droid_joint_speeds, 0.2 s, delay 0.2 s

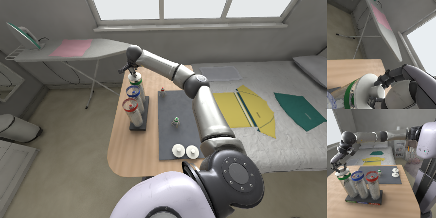R joints 86 23 101 65 60 66 -146, 673 -47 295, 2 -4 -100, 98 18 2, 19, tips 13 23 104, 20 54 105, 5 55 105, -8 34 53. Torso joints 837. Base. Head -21 57. Camera 117 -26 736, 50 -19 -84, -36 -93 0

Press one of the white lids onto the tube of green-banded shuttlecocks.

[-0.03, 0.00, -0.03, -0.01, -0.02, -0.04, 0.02, 0.94, 0.000, 0.000, 0.000, 0.000, 0.000, 0.000, 0.000, 0.000, 0.000, 0.000, 0.000, 0.000, 0.000, 0.000, 0.000, 0.00, 0.00, 0.00]
